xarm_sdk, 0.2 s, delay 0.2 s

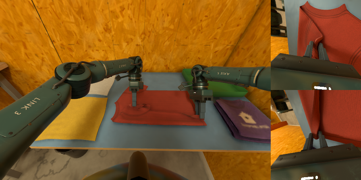R 423 -298 831, -66 0 -75, 75 -1 -66, 20. L 492 15 832, -52 -1 -85, 85 0 -52, 20. Base. Camera 114 2 1247, 76 2 -65, 2 -100 0
right.set_servo_cartesian([423.3, -297.9, 830.6, -138.4, 0.4, 89.8])
right.set_gripper_position(155)
left.set_servo_cartesian([491.7, 15.3, 831.7, -148.5, 0.4, 90.0])
left.set_gripper_position(157)
base.move(0.0, 0.0, 0.0)

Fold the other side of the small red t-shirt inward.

right.set_servo_cartesian([458.9, -298.3, 831.7, -146.9, 0.1, 89.8])
right.set_gripper_position(186)
left.set_servo_cartesian([525.3, 15.9, 836.4, -159.0, 0.6, 90.0])
left.set_gripper_position(188)
base.move(-0.2, 0.1, 0.0)
